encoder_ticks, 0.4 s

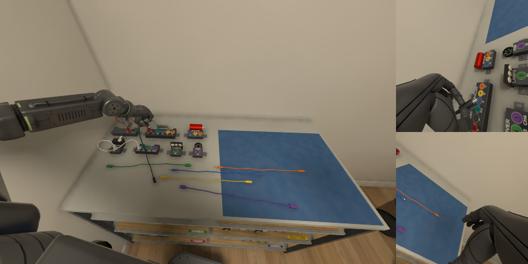R joints 117 113 -92 133 85 -78 20, 344 -419 310, 0 0 -100, 100 1 0, 81, tips 13 -10 103, 18 89 104, 3 90 105, -11 90 102, -24 88 86. L joints 105 71 -122 98 84 -32 -1, 557 362 166, 11 12 -99, -87 49 -4, 1, tips 16 -29 91, 16 -46 92, 6 -38 52, -9 -36 47, -18 -35 43. Torso joints 800. Base. Head 13 46. Camera 131 19 621, 68 16 -72, 23 -97 0
3375,3335,1000,3561,3016,1157,2274,81,13,-10,103,18,89,104,3,90,105,-11,90,102,-24,88,86,3244,2855,664,3163,3002,1679,2033,1,16,-29,91,16,-46,92,6,-38,52,-9,-36,47,-18,-35,43,800,0,0,2048,2201,2569

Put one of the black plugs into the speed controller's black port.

3375,3335,1000,3561,3017,1157,2274,81,13,-10,103,18,89,104,3,90,105,-11,90,102,-24,88,86,3165,2759,666,3140,2553,1587,2426,0,17,-42,83,18,-34,83,6,-38,52,-9,-36,47,-18,-34,44,800,0,0,2048,2202,2569
